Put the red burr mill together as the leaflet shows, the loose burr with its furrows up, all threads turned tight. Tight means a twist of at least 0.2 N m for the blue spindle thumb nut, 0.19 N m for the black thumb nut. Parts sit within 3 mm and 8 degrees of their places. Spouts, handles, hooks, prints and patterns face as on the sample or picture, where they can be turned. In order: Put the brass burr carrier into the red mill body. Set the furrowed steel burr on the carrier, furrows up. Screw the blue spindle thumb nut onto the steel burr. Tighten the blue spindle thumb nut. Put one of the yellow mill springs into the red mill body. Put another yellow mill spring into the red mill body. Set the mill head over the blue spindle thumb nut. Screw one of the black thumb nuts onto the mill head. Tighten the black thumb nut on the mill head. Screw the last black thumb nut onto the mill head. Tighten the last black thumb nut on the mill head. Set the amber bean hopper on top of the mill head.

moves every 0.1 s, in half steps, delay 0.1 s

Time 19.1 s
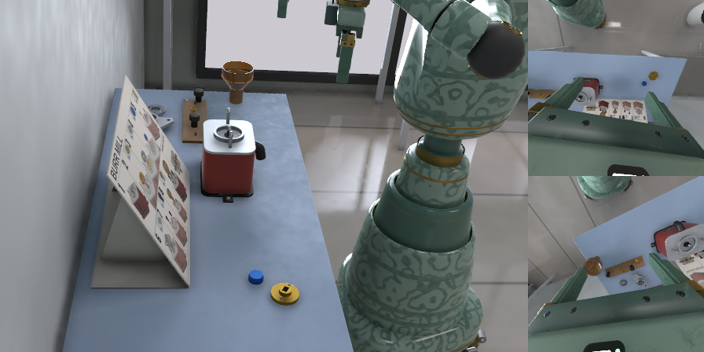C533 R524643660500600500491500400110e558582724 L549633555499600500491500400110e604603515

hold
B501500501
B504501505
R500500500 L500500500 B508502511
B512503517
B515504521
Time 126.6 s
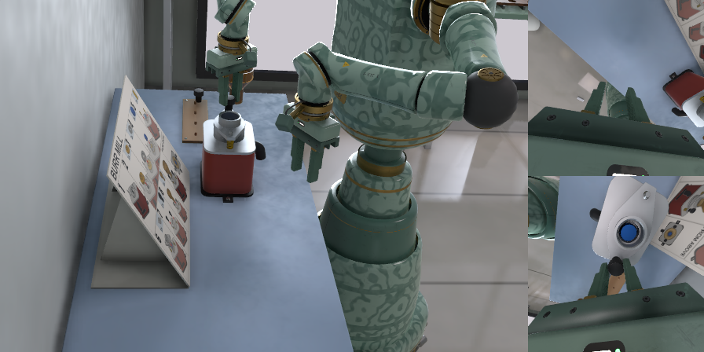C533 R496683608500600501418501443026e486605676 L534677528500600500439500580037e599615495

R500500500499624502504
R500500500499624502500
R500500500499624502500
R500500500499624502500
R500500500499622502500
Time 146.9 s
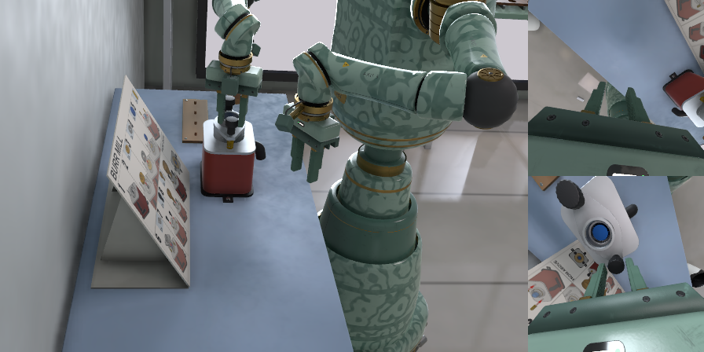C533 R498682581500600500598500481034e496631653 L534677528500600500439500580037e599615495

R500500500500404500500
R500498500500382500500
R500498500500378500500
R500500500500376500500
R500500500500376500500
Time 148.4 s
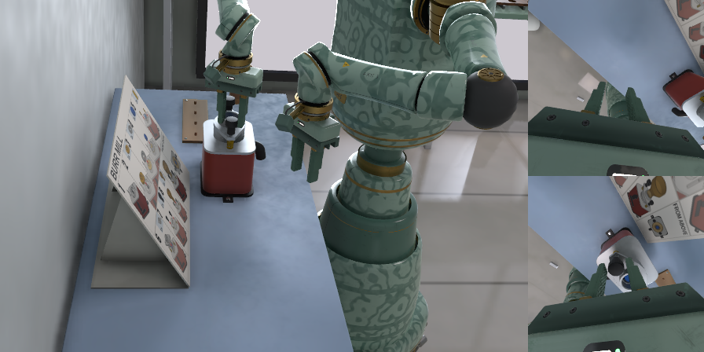C533 R498682580500600500402500520034e493612651 L534677528500600500439500580037e599615495

R500500500500378500500
R502500501500376500500
R499498502500376500500
R500498500500378500500
R500498500500378500500e502492497
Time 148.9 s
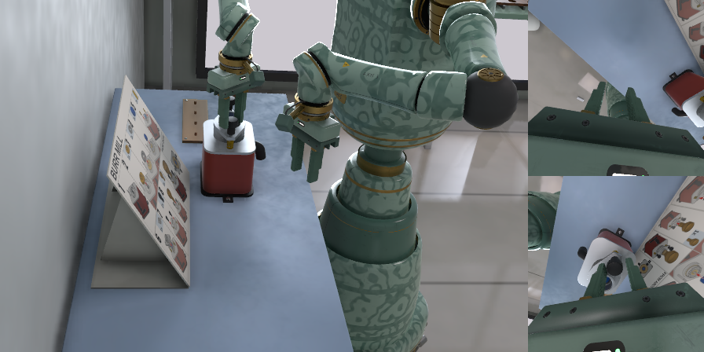C533 R498682580500600500439500421034e494607650 L534677528500600500439500580037e599615495

R502500501500376500500
R501500503500376500500
R502500501500376500500
R500498500500376500500
R502498501502386501500
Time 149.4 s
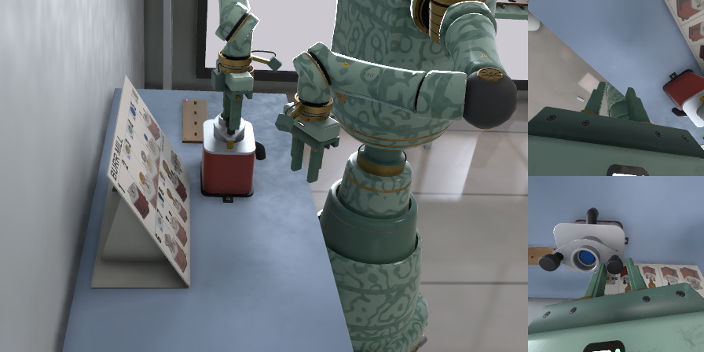C533 R498682580500600500545500411034e495604649 L534677528500600500439500580037e599615495

R500498500502426501500
hold
R500500500500496500500
hold
R502500501500508500484
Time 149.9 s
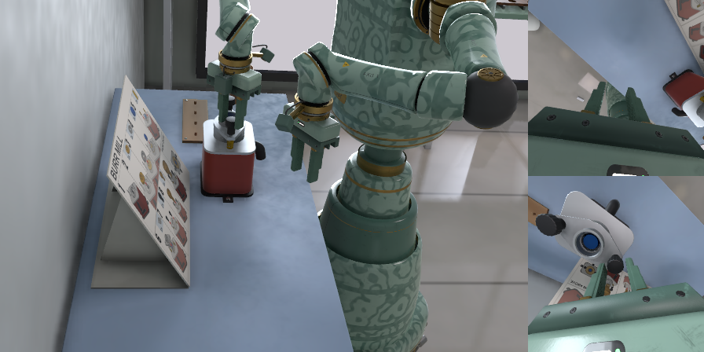C533 R498682580500600500579500439034e495602648 L534677528500600500439500580037e599615495

R501498503500550500500
R502498501500596500500
R502498501500620500500e496516507
R503498499498624499500
R503498499498624499504
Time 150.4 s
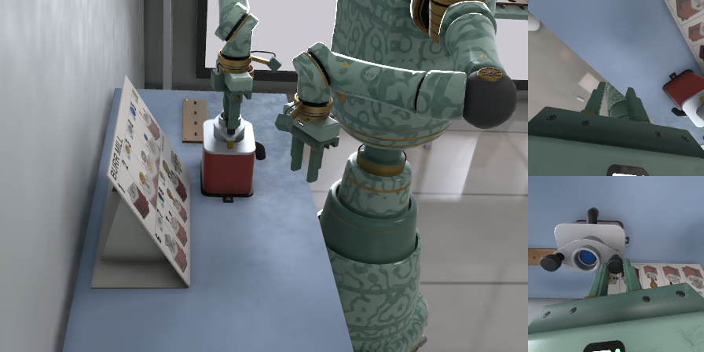C533 R497682581500600500522500403025e495604649 L534677528500600500439500580037e599615495

R504498498499622502500
R502498497499622502500
R503498495497624501500
R503498495497624501500
R501498494497622501500
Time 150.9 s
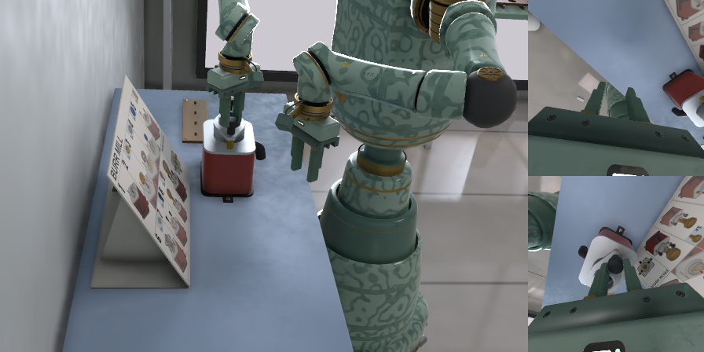C533 R498682581500600501422501438025e494607650 L534677528500600500439500580037e599615495

R500498493497622501500
R500498493497624501500
R498498492496624502500e497526505
R498498492496624502500
R496498491498624503500
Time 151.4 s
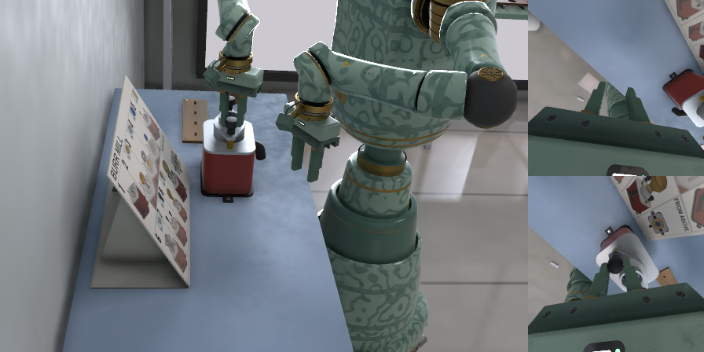C533 R498682582501600501410500543025e493612651 L534677528500600500439500580037e599615495

R495498492498624503500
R494498491498622503500
R493498493498622503500
R491498495500624504500
R491498495501624503500
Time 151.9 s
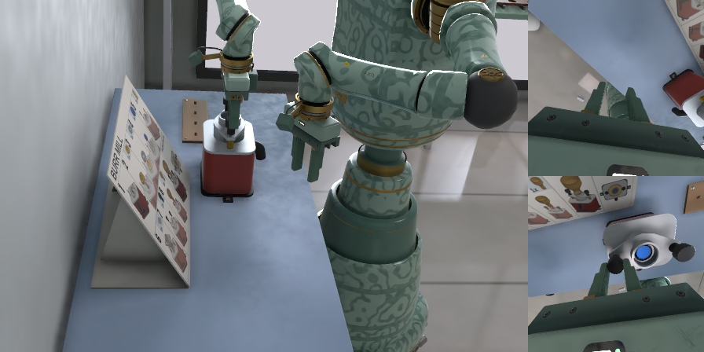C533 R499682581501600500499500600025e493618652 L534677528500600500439500580037e599615495

R492498498501624503500e506530501
R492498498501624503500
R494498499499624502500
R494498499499624502500
R494498501500624500500
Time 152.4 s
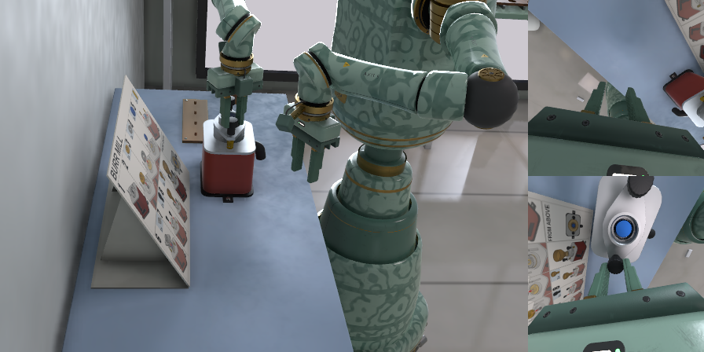C533 R499682580500600500590500544025e495625653 L534677528500600500439500580037e599615495

R494498501500616500510
R497498501500574500509
R502500501500520500500
R502500501499456502500
R500498500499406502500
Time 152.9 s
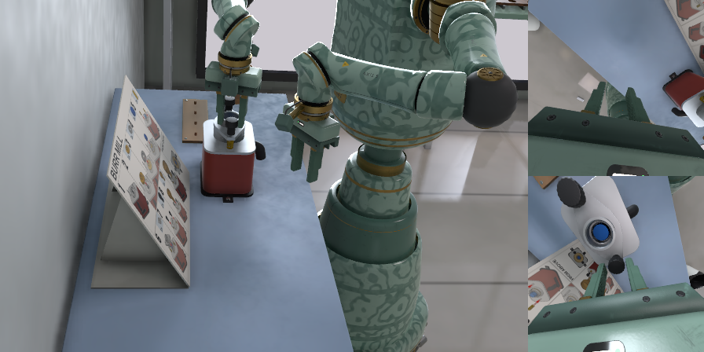C533 R498682581500600500599500485034e496630652 L534677528500600500439500580037e599615495

R500498500500380500500
R500498500500376500500
R502498501500376500500
R502498501500376500500e496478500
R500500500500376500500
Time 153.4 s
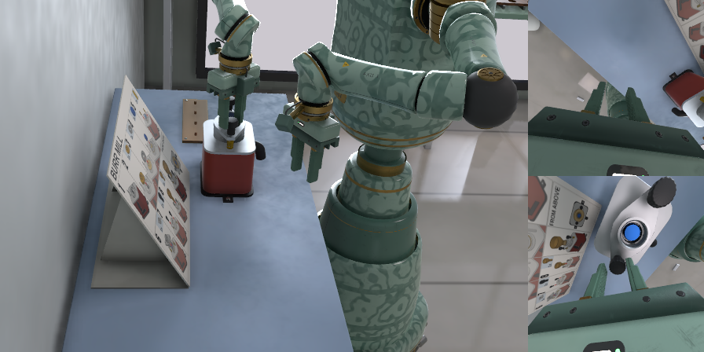C533 R498682580500600500560500580034e494623653 L534677528500600500439500580037e599615495

R500500500500378500500
R502498501502378501500
R502498501500376500500
R502498501500376500500
R499498502500378500500
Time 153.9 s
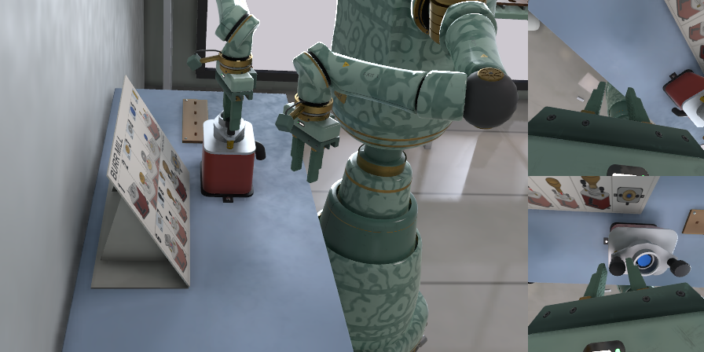C533 R498682580500600500454500589034e494616652 L534677528500600500439500580037e599615495

R500498500500378500500
R500500500500376500500
R502500501500376500500e500488500
R500498500500376500500
R499498502500376500500
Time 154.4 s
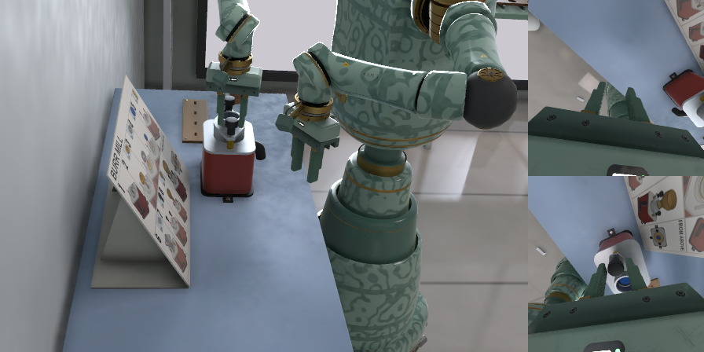C533 R498682580500600500400500498034e494611651 L534677528500600500439500580037e599615495

R500498500500378500500
R502500501500378500500
R502500501500376500500
R502498501500376500500
R500498500500376500500
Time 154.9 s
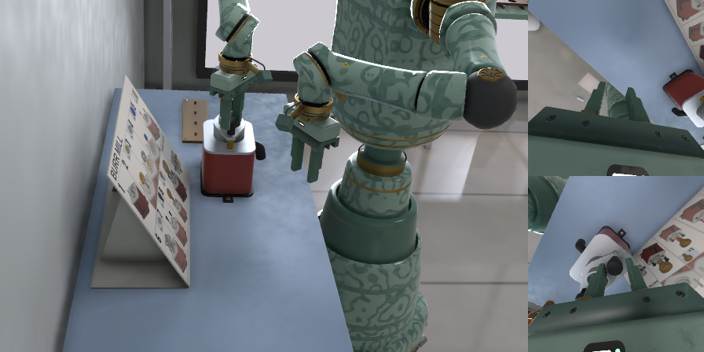C533 R498682580500600500459500409034e494606650 L534677528500600500439500580037e599615495

R502500501500376500500
R500498500500378500500
R502500501502378501500
R500500500502384501500
R502498501500426500500
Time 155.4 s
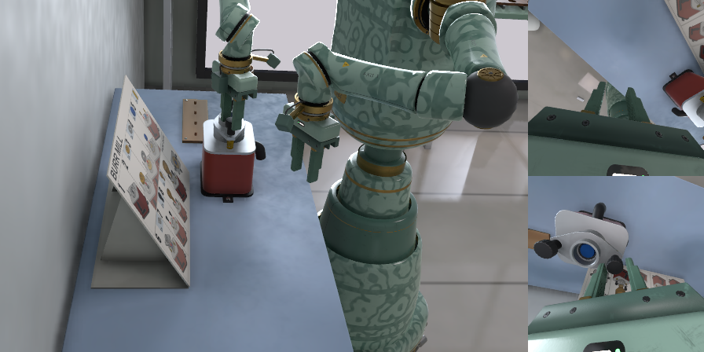C533 R498682580500600500571500429034e495602648 L534677528500600500439500580037e599615495

R499498502500472500500
hold
hold
R503498499500550500484e497512505
R503498499500600500500
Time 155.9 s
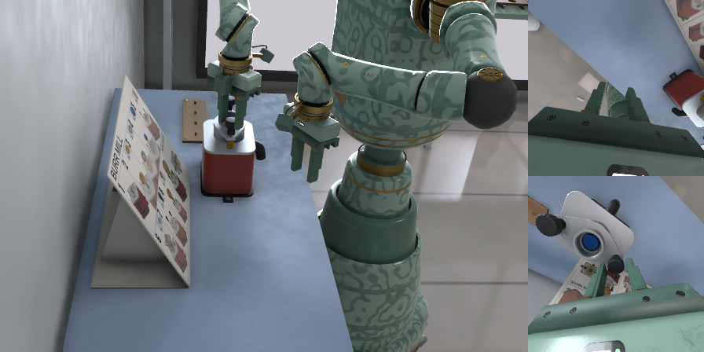C533 R498682580500600500577500436034e495602649 L534677528500600500439500580037e599615495

R502500501500622500500
R503500499498624499500
R503500499498624499500
R504500498498624499500
R502500497498626499504
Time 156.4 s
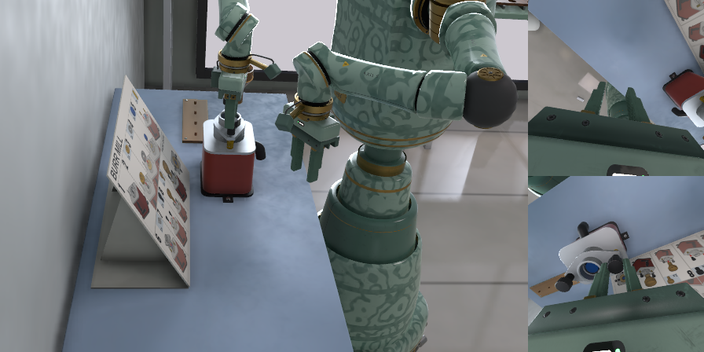C533 R497682581500600501468501405025e494606650 L534677528500600500439500580037e599615495

R503500495497624501500
R501500494497624501500
R501500494497624501500
R500500493497624501500
R500500493497624501500e498524503
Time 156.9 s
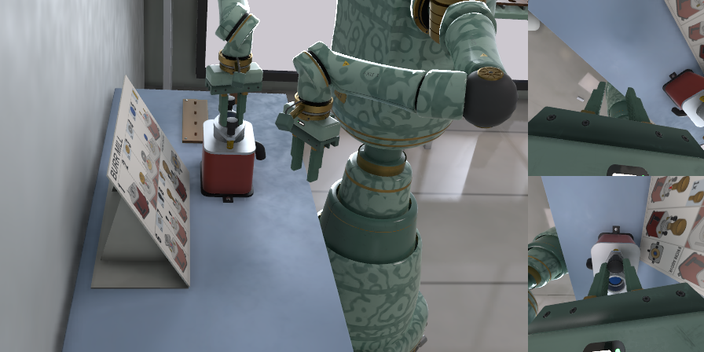C533 R498682582500600501403501477025e494608651 L534677528500600500439500580037e599615495

R498500492499624502500
R498500492499624502500
R496500491498624503500
R495500492498624503500
R495500492498624503500
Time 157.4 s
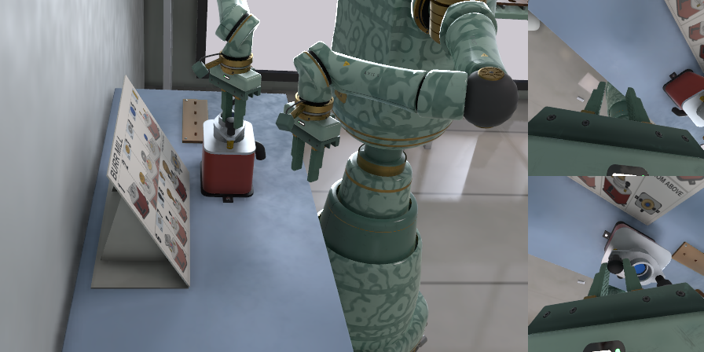C533 R499682581501600501437500578025e493614652 L534677528500600500439500580037e599615495

R493500493498624503500e501528503
R493500493500624504500e503530502
R493500496501626503500
R493500496501626503500
R492500498499624502500
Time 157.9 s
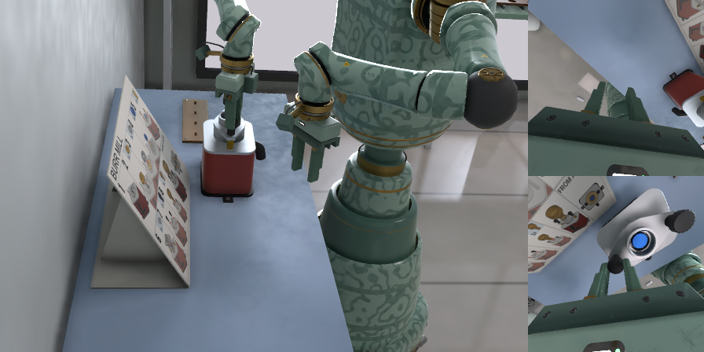C533 R499682581501600500543500590025e494621653 L534677528500600500439500580037e599615495

R494500499499624502500
R494500499500624500500
R496500500500624500500
R496500500500616500510
R497500501500576500509
